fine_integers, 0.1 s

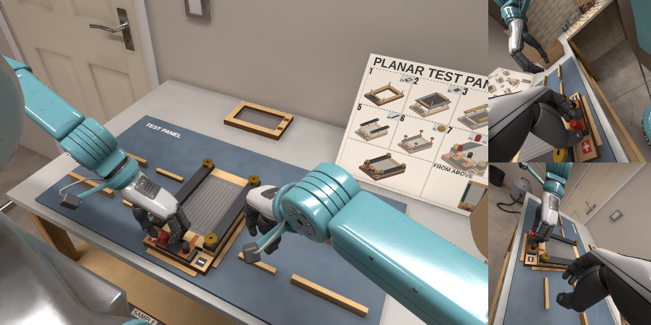R 383 -181 135, 1 0 -100, 64 76 0, 26, tips 15 26 124, 24 67 126, 7 67 125. L 347 15 62, 0 0 -100, -26 97 0, 26, tips 15 -26 125, 24 -67 125, 7 -68 126. Base. Camera 64 -313 614, 66 35 -67, 47 -88 0
38268,-18139,13534,10770,29465,52,2593,1463,2645,12435,2437,6737,12575,655,6739,12539,34715,1452,6181,4088,-31136,-33,2612,1491,-2634,12466,2382,-6742,12537,668,-6750,12567,0,0,0

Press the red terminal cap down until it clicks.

38265,-18140,13534,10771,29465,52,2575,1474,2559,12435,2434,6742,12573,652,6745,12536,34750,1488,7432,4086,-31142,-30,2677,1505,-2608,12469,2380,-6764,12536,666,-6810,12569,2,-3,0
